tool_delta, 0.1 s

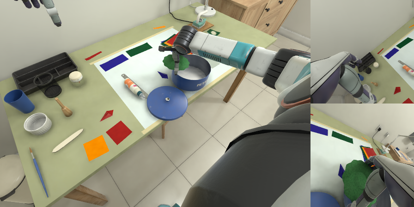R 97 517 613, 0 100 0, 3 0 100, 93, tips 15 -21 117, 21 115 112, 4 114 118, -12 112 116, -29 106 95. L -246 170 386, 0 100 0, 63 0 -78, 93, tips 15 10 122, 21 -103 119, 4 -105 123, -13 -106 119, -28 -102 98. Camera 640, 0 81 58, 100 0 0

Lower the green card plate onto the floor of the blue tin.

R453514499500500500500t498502501i500497501m500497501r500499501 L500500500
